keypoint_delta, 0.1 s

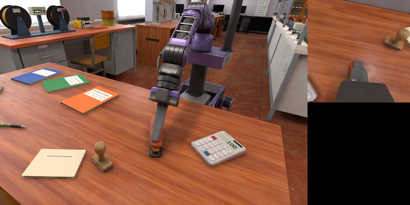R 17 337 397, -21 81 -55, -93 0 36, 0. Camera 399, 2 49 87, 100 -4 0

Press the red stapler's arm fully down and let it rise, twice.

R501494500504507510504507510
